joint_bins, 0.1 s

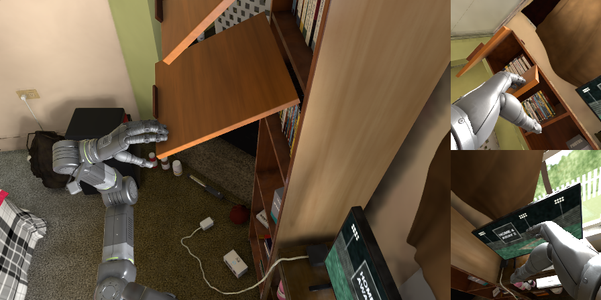R joints 129 53 -30 133 -96 114 -47, 392 -190 442, 60 66 -45, 75 -66 2, 96, tips 15 -12 123, 21 106 124, 4 106 125, -13 107 122, -28 104 102. L joints 114 68 5 106 89 -90 18, 337 386 570, 84 -33 -44, -41 16 -90, 96, tips 15 12 123, 21 -106 124, 4 -108 125, -13 -107 122, -28 -104 102. Torso joints 97. Camera 225 -195 1253, 30 56 -77, 88 -48 -1

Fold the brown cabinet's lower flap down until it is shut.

128 128 128 128 128 128 128 255 128 128 128 128 128 128 128 128 128 128 128 128 128 128 128 104 116 151 140 122 127 126 255 128 128 128 128 128 128 128 128 128 128 128 128 128 128 128 128
